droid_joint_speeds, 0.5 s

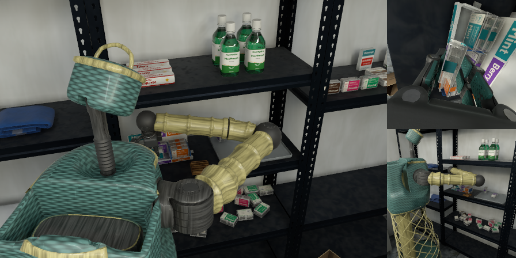R joints 84 31 97 127 -117 -95 -13, 621 31 110, 42 6 -91, 87 25 42, 32. Torso joints 738. Base. Camera -702 -350 1046, 85 12 -52, 13 -99 -3

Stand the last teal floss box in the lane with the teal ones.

[0.00, -0.20, 0.05, -0.22, 0.11, 0.08, -0.18, 0.75, 0.000, 0.000, 0.000, 0.000]
